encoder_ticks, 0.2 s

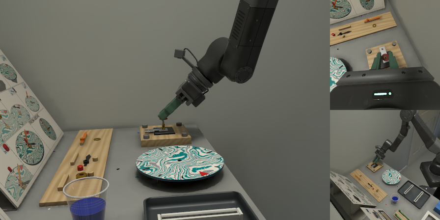R joints 34 58 98 -84 -38 -145, 620 -224 69, 66 29 -69, 40 -92 0, 21. Torso joints 492. Camera 183 490 275, 51 -83 -23, -86 -51 -3
2437,2704,3159,1092,1617,401,21,492

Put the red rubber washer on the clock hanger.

2437,2711,3157,1099,1616,392,18,492
